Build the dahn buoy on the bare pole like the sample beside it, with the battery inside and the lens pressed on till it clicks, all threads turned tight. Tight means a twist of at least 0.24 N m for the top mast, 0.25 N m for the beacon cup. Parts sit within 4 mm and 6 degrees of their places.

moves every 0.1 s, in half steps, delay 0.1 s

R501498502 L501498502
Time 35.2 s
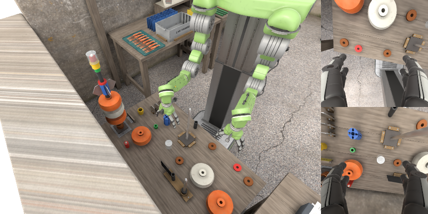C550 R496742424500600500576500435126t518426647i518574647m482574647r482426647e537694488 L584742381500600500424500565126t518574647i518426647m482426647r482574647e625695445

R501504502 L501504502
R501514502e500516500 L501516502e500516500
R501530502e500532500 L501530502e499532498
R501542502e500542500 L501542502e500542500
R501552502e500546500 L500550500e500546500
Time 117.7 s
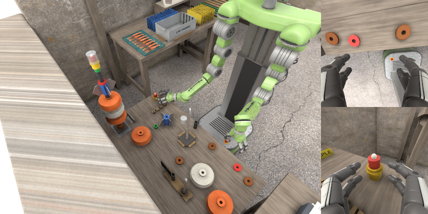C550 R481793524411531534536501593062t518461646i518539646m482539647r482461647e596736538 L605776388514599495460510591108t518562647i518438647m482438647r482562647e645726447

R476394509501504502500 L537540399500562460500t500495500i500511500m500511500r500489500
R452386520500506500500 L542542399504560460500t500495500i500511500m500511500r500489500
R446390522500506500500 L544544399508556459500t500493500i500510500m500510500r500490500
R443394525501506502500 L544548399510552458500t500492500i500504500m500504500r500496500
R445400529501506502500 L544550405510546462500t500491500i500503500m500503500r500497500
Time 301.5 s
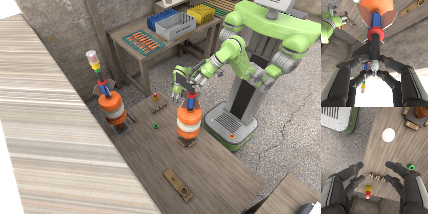C550 R513766486492600498456495410047t518468646i518531646m482531646r482469646e577730527 L528661423437577504496502400020t518518646i518482646m482494642r482506642e614670444

R415548427496452536500t500506499i500492499m500492499r500508499 Lt500501499i500499499m500499499r500501499
R414550427497452539500t500502500i500497500m500497500r500502500 Lt500502500i500498500m500498500r500502500
R414554427500452540500t500499500i500502500m500502500r500498500 L503498501t500507500i500493500m500488502r500511502
R414556429502454540500r500496501 L507494502m500486504r500514504
R415558431506456540500 L536478500t500503501i500496501m500487504r500513504
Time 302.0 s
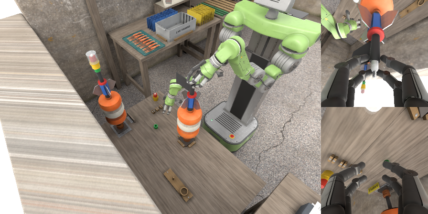C550 R491778468467594490496488401041t518471646i518528646m482527646r482472646e572734521 L528661423437577504496502400027t518522646i518479646m482490642r482510642e614670444

R418560432508460538500 L568466494m500491503r500509503
R434556443505468532500 L584478473m500495501r500505501
R452548458505476526500 L583506452
R476530477504486516500 L571540427
L558566408t500501500m500499500r500501500
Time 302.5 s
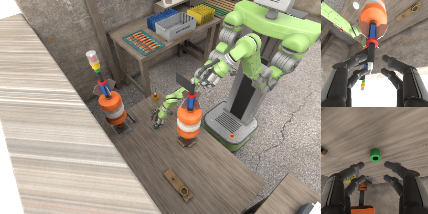C550 R470794451446582482531500405045t518469646i518531646m482530646r482469647e563729511 L545659416436577504496501400034t518525647i518474647m482475646r482525646e627672440

R501500502 L551580400
L547582402497498499500
R501498502 L544584405488484496500
L541584408478470491500
L538586412470460483500
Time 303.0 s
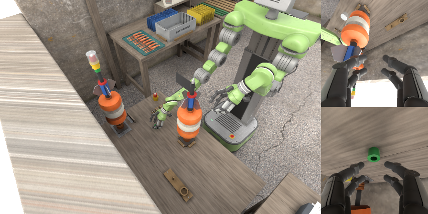C550 R469795451445581481532500405045t518469646i518531646m482530646r482469647e563729511 L557679391437578498501498400035t518526647i518475647m482475646r482525646e633685432

L533586415471456479500
L523576430477462479500
L514560446485470482500
L508532469490482489500
hold
